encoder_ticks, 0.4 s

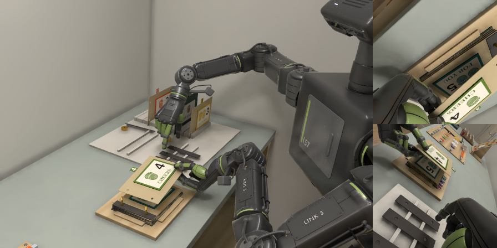R joints 85 93 -96 104 117 -53 -54, 380 -411 918, 0 1 -100, 61 79 0, 54, tips 15 -1 124, 15 93 125, 6 44 75, -10 40 66, -22 39 59. L joints 51 1 -88 112 4 -79 -113, 393 -191 939, 79 -61 3, 0 6 100, 0, tips 14 -38 124, 24 -54 125, 6 -52 126, -10 -42 57, -21 -41 52. Torso joints 417. Base. Camera 567 738 1528, -18 -89 -42, -98 17 7
3015,3109,950,3233,3384,1443,1435,54,15,-1,124,15,93,125,6,44,75,-10,40,66,-22,39,59,2629,2059,1051,3319,2093,1145,766,0,14,-38,124,24,-54,125,6,-52,126,-10,-42,57,-21,-41,52,417,0,0,2048

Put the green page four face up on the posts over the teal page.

3015,3108,950,3233,3383,1443,1436,41,15,9,122,15,85,122,6,44,74,-10,40,66,-21,39,60,2631,2072,1025,3317,2056,1154,763,0,13,-44,122,23,-51,124,6,-50,125,-10,-42,57,-21,-41,52,417,0,0,2048
